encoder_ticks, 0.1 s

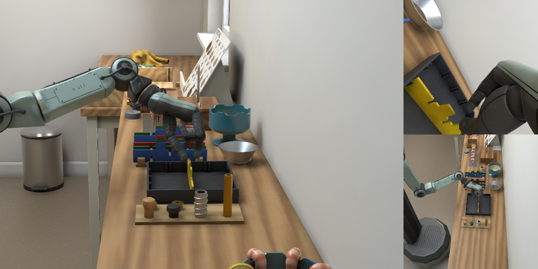R joints -25 4 104 -40 -68 11, 613 97 90, 23 -47 -85, 97 14 19, 3, tips 19 40 148, 21 73 150, 8 53 87, -14 48 79. Torso joints 774. Camera 660 -1510 591, -1 96 -27, 100 2 2
1760,2088,3233,1596,1272,2172,3,19,40,148,21,73,150,8,53,87,-14,48,79,774

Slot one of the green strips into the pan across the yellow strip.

1759,2068,3270,1667,1316,2077,3,19,40,148,21,73,150,8,53,89,-14,48,79,774
